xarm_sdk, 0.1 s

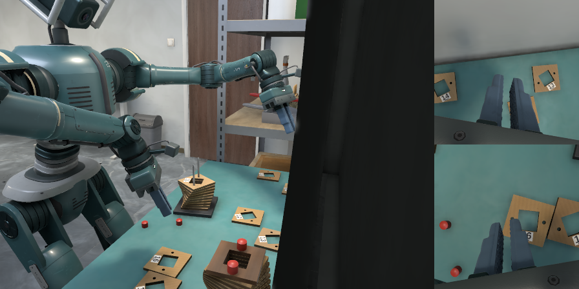R 389 -109 909, 37 17 -91, 45 -89 2, 10. L 628 197 1054, 47 -17 -87, -35 -94 0, 10. Base. Camera 720 -672 1281, -32 89 -31, 94 34 1
right.set_servo_cartesian([389.0, -108.8, 909.2, 178.9, -23.8, 27.2])
right.set_gripper_position(78)
left.set_servo_cartesian([628.0, 197.4, 1054.2, -179.7, -29.8, -20.5])
left.set_gripper_position(76)
base.move(0.0, 0.0, 0.0)

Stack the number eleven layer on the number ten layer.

right.set_servo_cartesian([395.2, -157.6, 884.4, 179.4, -22.1, 30.5])
left.set_servo_cartesian([627.9, 197.4, 1054.1, -179.7, -29.8, -20.5])
left.set_gripper_position(77)
base.move(0.0, 0.1, 0.0)
